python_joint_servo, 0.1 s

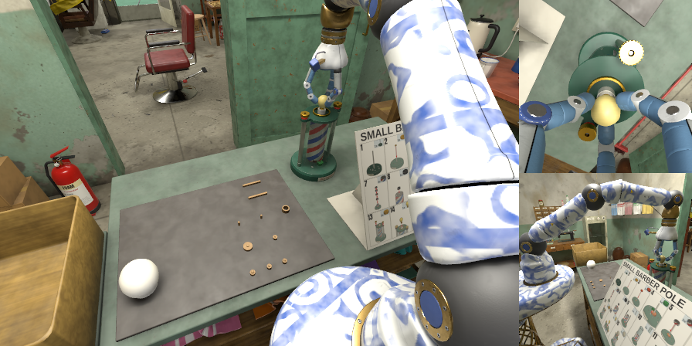R joints 34 52 -1 48 2 82 -23, 556 -342 251, -3 3 -100, 98 -21 -4, 26, tips 0 -21 147, 19 10 146, -17 11 146. Torso joints 591. Base. Camera 103 212 589, 61 -44 -66, -59 -80 -1
arm.servo_j([0.597, 0.916, -0.026, 0.844, 0.030, 1.428, -0.405])
arm.gripper.move(0.026)
arm.move_thumb(0.000, -0.021, 0.147)
arm.move_index(0.019, 0.010, 0.146)
arm.move_middle(-0.017, 0.011, 0.146)
torso.move(0.591)
base.move(0.000, 0.000, 0.000)

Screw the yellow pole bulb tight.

arm.servo_j([0.572, 0.914, -0.079, 0.846, 0.065, 1.428, -0.147])
arm.gripper.move(0.011)
arm.move_thumb(0.000, -0.013, 0.144)
arm.move_index(0.011, 0.008, 0.143)
arm.move_middle(-0.011, 0.006, 0.143)
